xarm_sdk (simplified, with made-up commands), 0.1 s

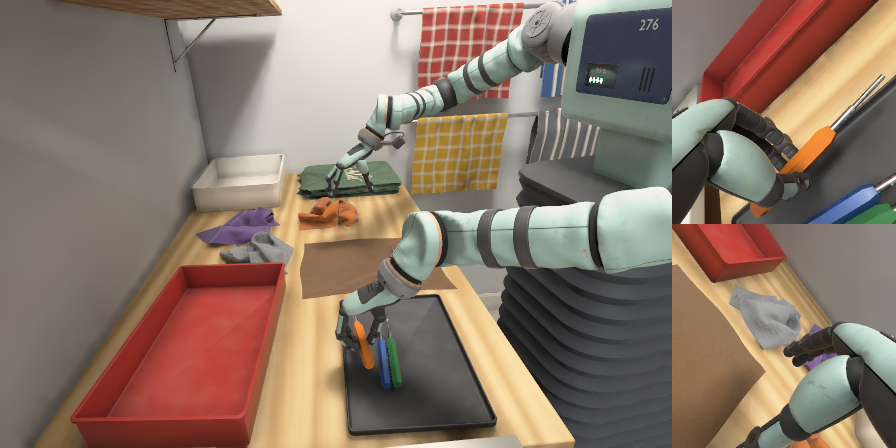R 488 -275 926, 0 0 -100, 100 0 0, 81, tips 13 -10 103, 18 89 104, 3 90 105. L 568 129 831, 0 -1 -100, -99 10 0, 11, tips 13 -27 104, 18 -51 105, 3 -51 105. Base. Camera 678 592 1258, -15 -89 -43, -98 19 -5
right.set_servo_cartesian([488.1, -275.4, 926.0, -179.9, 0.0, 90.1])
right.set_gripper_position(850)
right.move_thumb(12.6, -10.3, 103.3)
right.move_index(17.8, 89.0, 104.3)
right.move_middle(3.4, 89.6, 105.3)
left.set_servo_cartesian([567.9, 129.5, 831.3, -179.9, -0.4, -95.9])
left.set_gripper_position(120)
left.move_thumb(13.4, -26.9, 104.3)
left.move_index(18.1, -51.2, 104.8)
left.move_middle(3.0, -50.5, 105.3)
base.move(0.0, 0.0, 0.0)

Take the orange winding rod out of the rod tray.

right.set_servo_cartesian([488.1, -275.6, 925.9, -179.9, 0.0, 90.1])
left.set_servo_cartesian([555.8, 103.1, 845.6, -179.9, -0.4, -96.4])
left.set_gripper_position(0)
left.move_thumb(14.0, -37.1, 101.1)
left.move_index(17.8, -45.5, 102.9)
left.move_middle(3.4, -46.9, 104.1)
